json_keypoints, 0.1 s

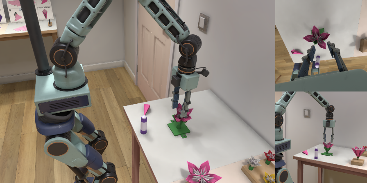R 445 -261 141, -1 1 -100, 12 -99 -1, 52. Base. Camera 38 -887 725, 27 78 -57, 95 -32 1
{"arm": {"points": [446.8, -262.2, 261.1, 440.8, -225.6, 141.4, 449.7, -296.7, 140.7]}, "base": [0.0, 0.0, 0.000]}

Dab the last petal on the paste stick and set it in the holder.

{"arm": {"points": [451.0, -247.4, 269.8, 429.8, -217.4, 150.1, 457.4, -283.6, 150.1]}}
